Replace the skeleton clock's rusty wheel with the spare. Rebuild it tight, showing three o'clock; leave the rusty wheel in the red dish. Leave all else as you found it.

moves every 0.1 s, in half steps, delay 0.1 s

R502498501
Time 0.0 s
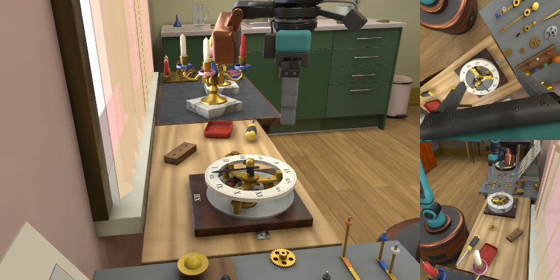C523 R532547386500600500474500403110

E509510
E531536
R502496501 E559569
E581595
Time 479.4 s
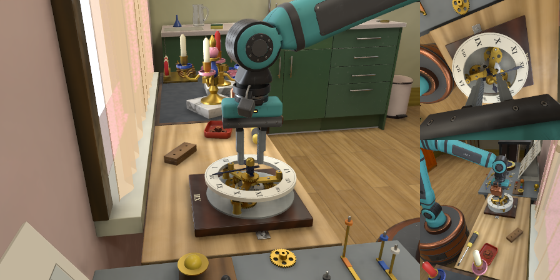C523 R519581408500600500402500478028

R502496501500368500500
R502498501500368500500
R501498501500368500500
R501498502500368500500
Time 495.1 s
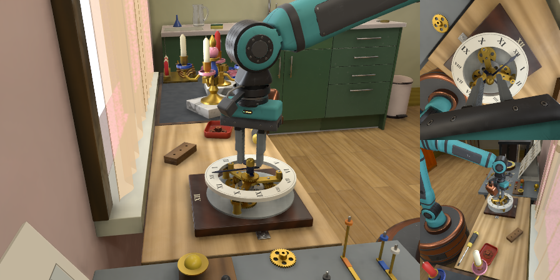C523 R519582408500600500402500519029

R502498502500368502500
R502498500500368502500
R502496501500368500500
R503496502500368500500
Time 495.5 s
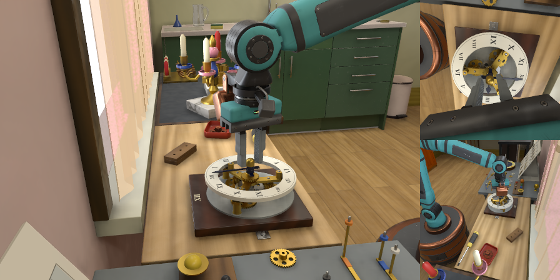C523 R519582407500600500419500441029

R501498501500368500500
R503498500498368501500
R503496501500368500500
R502496502500368500500
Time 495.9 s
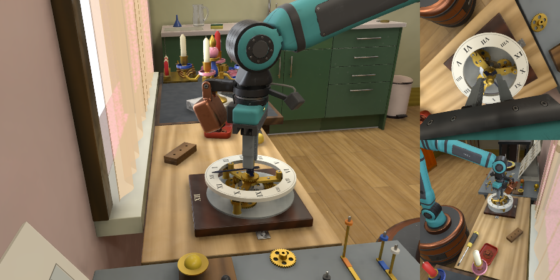C523 R519582407500600500488500401029

R502496502500368500500
R502498500500368500500
R502498501500368500500
R502498501500368500500
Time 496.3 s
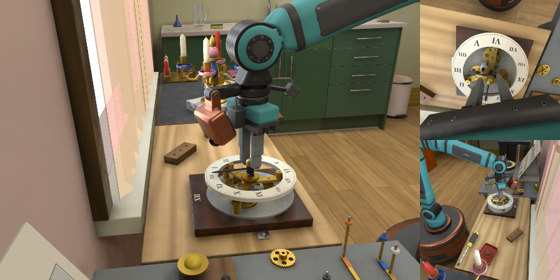C523 R519582407500600500557500418029

R503498503500368500500
R502496503500368500500
R503496501500368500500
R502496500500368498500
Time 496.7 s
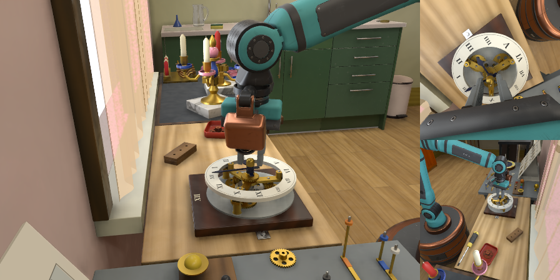C523 R519582408499600500600501496029

R502498500500368498500
R502498501500368500500
R502498501500368500500
R502496501500368500500
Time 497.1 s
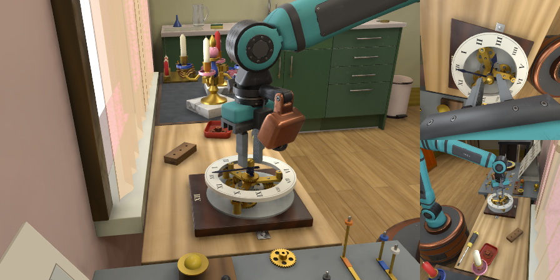C523 R519582407500600500578500563029

R501498502500376500500
R501498502500414500500
R502498501500458500500
hold
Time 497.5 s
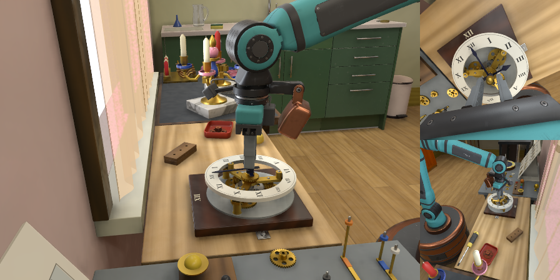C523 R519582408500600500512500599029

hold
hold
R502496502500500500471
hold
hold
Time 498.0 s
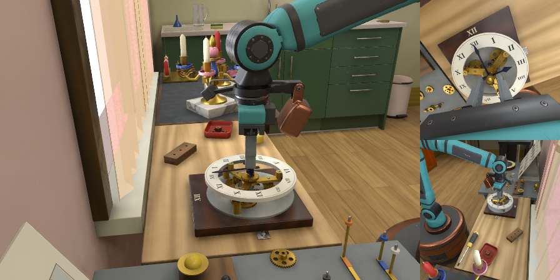C523 R519582408500600500510500600019

hold
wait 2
R502498502500546500500
R502500502500592500500
R502500502500624500500
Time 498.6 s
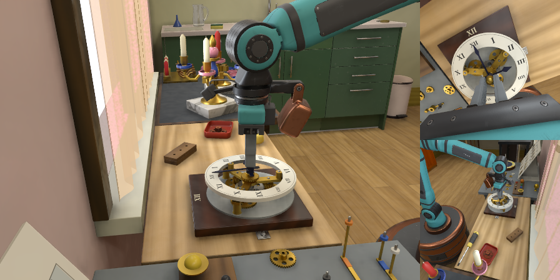C523 R519582408500600500524500597016

R503502501500630500500
R503502501500632500500
R501502501500632500500
R502502501500632500500
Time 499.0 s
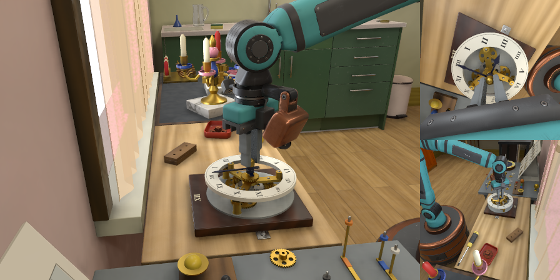C523 R519582408500600500587500550016

R502502501500632500500
R502502500500634500500
R502502500500634502500
R502500502500634502500
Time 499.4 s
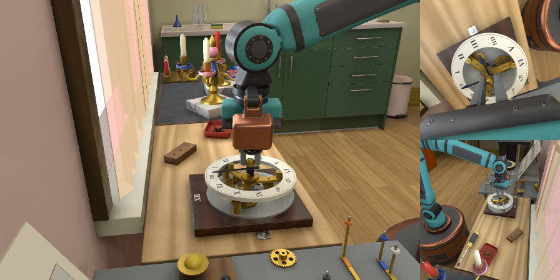C523 R519582408501600500596500471017

R503500501501634502500
R501500502500634500500
R501500501500634500500
R502500501500634500500
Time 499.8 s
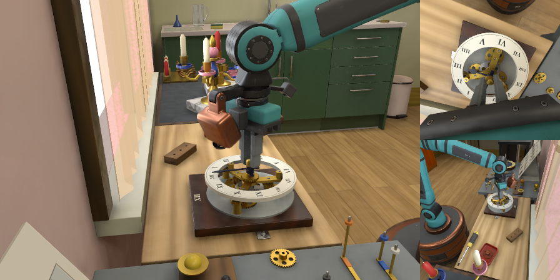C523 R519582407500600500544500410017

R502498501499634502500
R502498502500634502500
R502498502500634500500
R502498501500634500500
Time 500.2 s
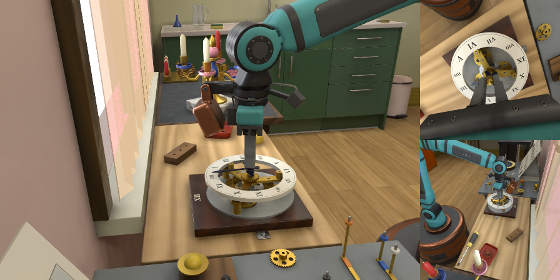C523 R519582408499600500464499407017

R503498501500634500500
R503498500500634500500
R503498500500634500500
R502498501501634498500
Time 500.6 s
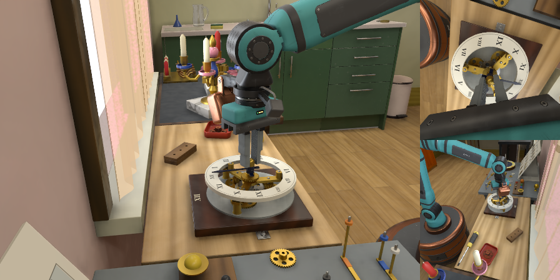C523 R519582408499600500407499463017

R502498501500634500500
R502498502500634500500
R502498502500634500500
R503498501498634501500
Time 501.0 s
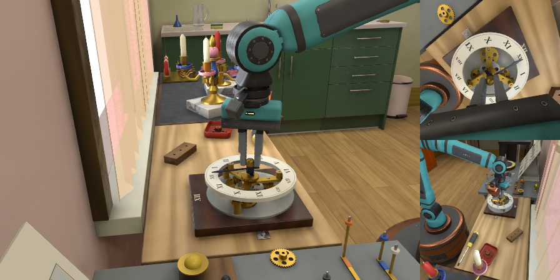C523 R519582408499600500410499543017

R503498501498626501500
R501498501500588500500
R502498501498544499500
hold
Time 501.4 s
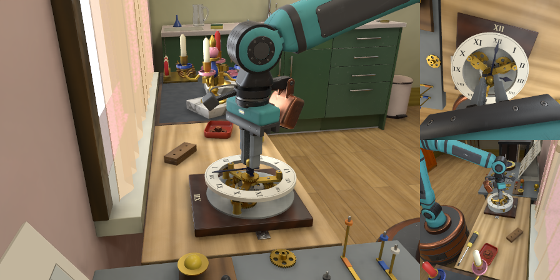C523 R519582408500600500456500590017

hold
R502498501500502500500
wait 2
R502496501500502500512
R502494501
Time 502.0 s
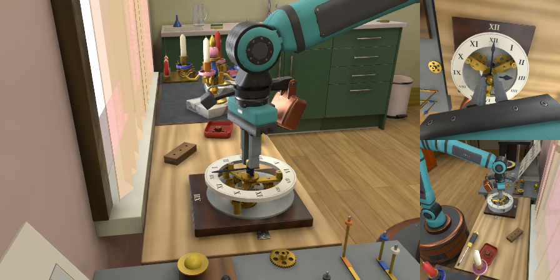C523 R519582408500600500459500591017

hold
hold
hold
hold
hold
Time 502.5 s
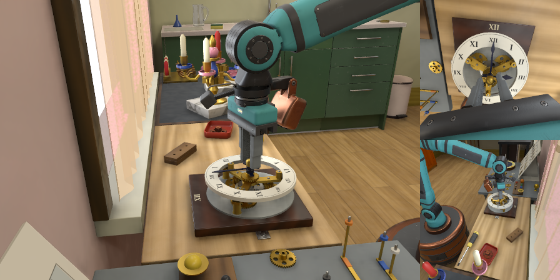C523 R519582407500600500459500591029

R502468501
R504442502
R504420502
R504424502
R501444503
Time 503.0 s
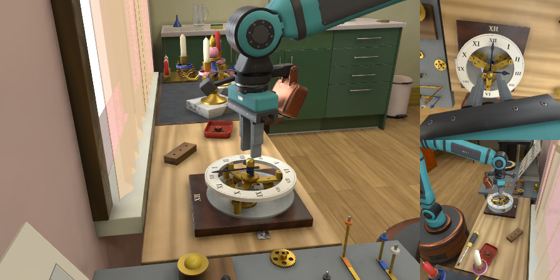C523 R519572408500600500459500591029

R502468501
R502486501
R502494501
hold
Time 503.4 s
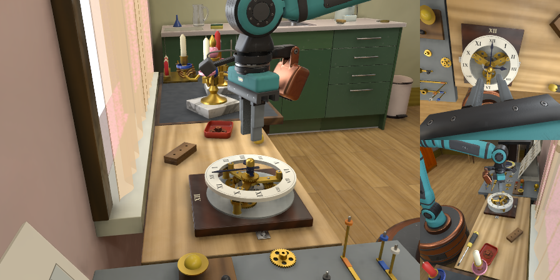C523 R519567408500600500459500591029

hold
hold
hold
hold
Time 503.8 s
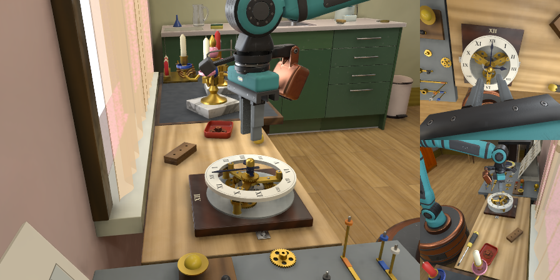C523 R519567408500600500459500591029

hold
hold
hold
hold
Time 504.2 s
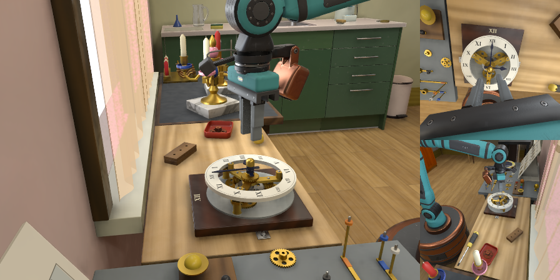C523 R519567408500600500459500591029

done
